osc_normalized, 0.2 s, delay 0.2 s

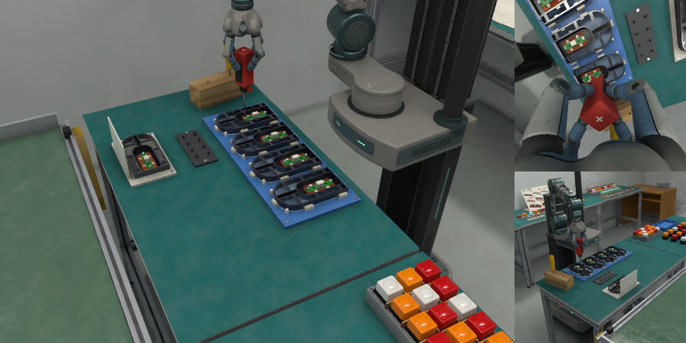R 344 -254 1014, 1 0 -100, 32 -95 0, 35, tips 0 -27 156, 26 0 157, 0 27 157, -28 0 157. Base. Camera 936 941 1675, -37 -69 -62, -88 47 -1

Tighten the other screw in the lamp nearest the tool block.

[-0.168, 0.003, 0.010, 0.006, 0.010, -0.101, 0.75, 0.000, 0.000, 0.000, 0.000, 0.000, 0.000, 0.000, 0.000, 0.000, 0.000, 0.000, 0.000, 0.000, 0.000, 0.000]
